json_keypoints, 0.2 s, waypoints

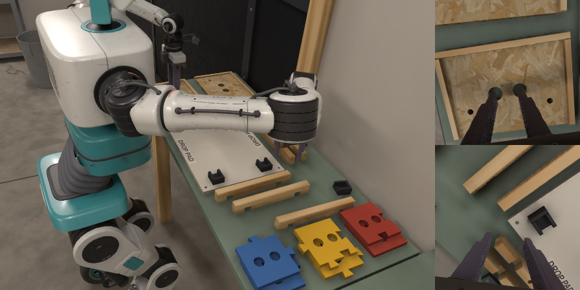R 512 -233 49, 13 12 -98, -63 78 1, 56. L 376 300 33, 0 0 -100, -6 -100 0, 37. Base. Camera -125 -842 707, 42 68 -60, 87 -50 5
{"right": {"points": [495.4, -247.6, 166.6, 535.6, -262.9, 48.3, 487.4, -203.8, 48.8]}, "left": {"points": [376.0, 299.5, 152.8, 374.0, 271.4, 32.7, 377.2, 328.1, 32.8]}, "base": [0.0, 0.0, 0.000]}

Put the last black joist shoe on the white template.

{"right": {"points": [516.5, -291.7, 165.0, 552.0, -319.9, 47.6, 526.9, -247.9, 47.5]}, "left": {"points": [376.1, 299.6, 152.8, 374.1, 271.4, 32.8, 377.3, 328.1, 32.8]}, "base": [0.1, 0.0, 0.000]}
